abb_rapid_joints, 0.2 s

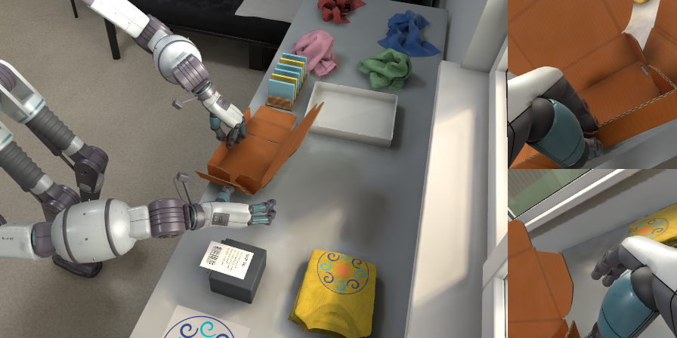R joints 52 37 -33 92 69 -32 44, 813 -121 829, 12 86 -49, 99 -14 -1, 103, tips 21 -4 153, 30 119 154, 5 120 155. L joints 48 31 -39 116 13 -84 46, 664 108 775, 1 -1 -100, -100 1 -1, 0, tips 20 -45 152, 29 -62 154, 6 -65 153. Torso joints 448. Base. Camera 1067 -850 1830, -21 63 -75, 95 32 0
T_ROB_R: MoveAbsJ [51.8,37.1,-33.0,91.7,69.5,-31.6,43.5], vmax, fine, tool0;
T_ROB_R: g_MoveTo 102.7;
T_ROB_R: Set_thumb [20.9,-3.7,153.4];
T_ROB_R: Set_index [30.0,119.3,154.4];
T_ROB_R: Set_middle [5.3,119.6,154.6];
T_ROB_L: MoveAbsJ [48.4,31.0,-39.1,116.4,12.9,-83.9,45.6], vmax, fine, tool0;
T_ROB_L: g_MoveTo 0.0;
T_ROB_L: Set_thumb [20.4,-45.0,152.2];
T_ROB_L: Set_index [29.4,-61.5,154.3];
T_ROB_L: Set_middle [6.4,-65.0,153.2];
Set_torso [447.9];
Set_base [0.0,0.0,0.0];

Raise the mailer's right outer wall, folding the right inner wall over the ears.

T_ROB_R: MoveAbsJ [53.3,35.4,-33.5,89.4,75.0,-31.2,38.9], vmax, fine, tool0;
T_ROB_R: g_MoveTo 105.9;
T_ROB_R: Set_thumb [22.3,-6.6,153.5];
T_ROB_R: Set_index [29.9,120.1,154.4];
T_ROB_R: Set_middle [5.3,120.6,154.6];
T_ROB_L: MoveAbsJ [48.2,30.9,-39.3,115.8,12.9,-83.5,45.5], vmax, fine, tool0;
T_ROB_L: Set_thumb [24.0,-63.9,145.8];
T_ROB_L: Set_index [29.1,-47.7,148.6];
T_ROB_L: Set_middle [6.6,-61.1,151.4];
Set_base [0.0,0.1,0.0];
